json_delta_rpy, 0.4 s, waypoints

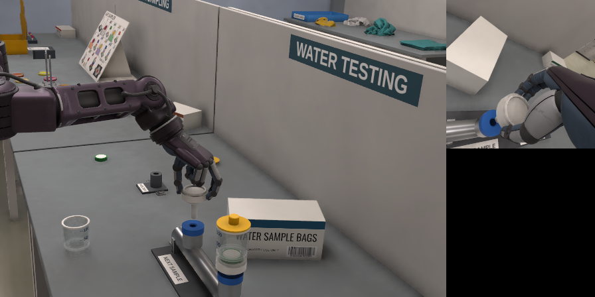R 315 -558 168, 0 0 -100, 62 -79 0, 44, tips 13 10 105, 20 66 105, 6 67 105, -9 36 48, -18 35 43. Base. Camera -270 -1314 607, 61 71 -35, 77 -64 5

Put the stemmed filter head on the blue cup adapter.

{"arm": {"position": {"x": -1.2, "y": 1.0, "z": -17.2}, "rotation": {"roll": 0.7, "pitch": -0.6, "yaw": 0.0}, "grip": 0.36, "thumb": {"thumb_x": 3.0, "thumb_y": 35.9, "thumb_z": -10.2}, "index": {"index_x": -2.0, "index_y": -18.6, "index_z": -4.0}, "middle": {"middle_x": -0.5, "middle_y": -17.7, "middle_z": -5.2}, "ring": {"ring_x": 0.0, "ring_y": 0.0, "ring_z": -1.0}, "little": {"little_x": 0.5, "little_y": -0.4, "little_z": -0.2}}}
